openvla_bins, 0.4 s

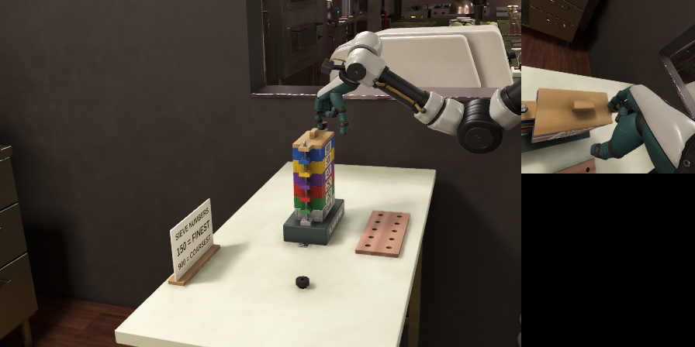R 179 -119 1490, 5 95 30, -58 -22 78, 49, tips 16 2 125, 15 88 126, 6 43 74, -10 40 66, -21 39 60. Base. Camera 1375, -5 -95 -31

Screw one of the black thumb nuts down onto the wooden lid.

121 124 142 128 128 128 137 128 128 128 127 131 127 128 128 128 128 128 128 128 128 128 128 128 128
